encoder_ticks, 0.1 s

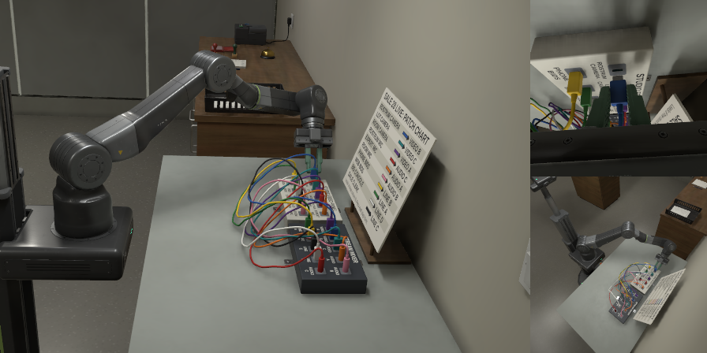R joints -36 72 34 -30 98 128, 690 251 944, 0 -62 -79, 100 0 0, 20. Torso joints 475. Base. Camera 369 -1478 1664, 9 91 -39, 100 -8 6
1638,2869,2430,1703,3160,3507,20,475,0,0,2048

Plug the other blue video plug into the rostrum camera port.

1638,2874,2424,1703,3161,3507,0,475,0,0,2048
